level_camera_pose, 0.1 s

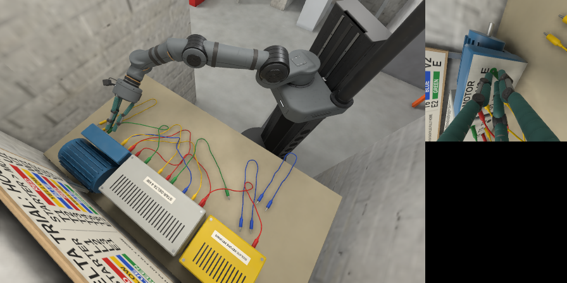R -409 704 413, -47 52 -72, -59 42 69, 15. Base. Camera 831, 2 90 45, 100 -3 0
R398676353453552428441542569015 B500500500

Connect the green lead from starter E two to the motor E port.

R397675352452548427440543567000
